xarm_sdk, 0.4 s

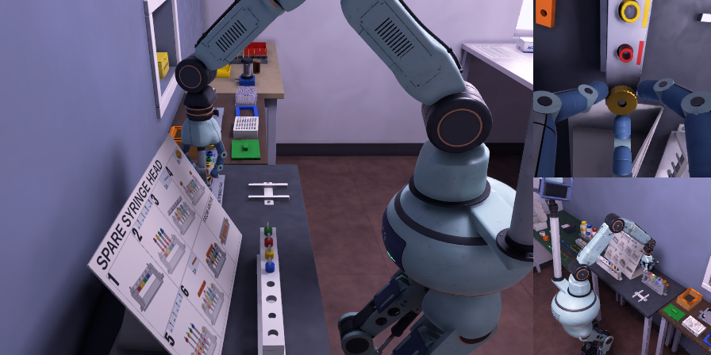R 494 -127 922, -1 1 -100, -89 46 1, 34, tips 0 -24 147, 22 13 147, -22 13 147. Base. Camera 401 823 1452, -5 -87 -49, -100 5 1
arm.set_servo_cartesian([494.5, -127.2, 921.9, 179.5, 0.1, -117.4])
arm.set_gripper_position(203)
arm.move_thumb(0.0, -23.8, 146.8)
arm.move_index(21.8, 12.8, 147.1)
arm.move_middle(-22.2, 13.0, 146.9)
base.move(0.0, 0.0, 0.0)

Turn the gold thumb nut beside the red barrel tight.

arm.set_servo_cartesian([494.8, -127.5, 919.9, 179.5, 0.1, -124.1])
arm.set_gripper_position(95)
arm.move_thumb(0.0, -14.3, 143.9)
arm.move_index(9.7, 5.6, 142.9)
arm.move_middle(-11.0, 5.8, 142.8)
base.move(0.1, 0.1, 0.0)
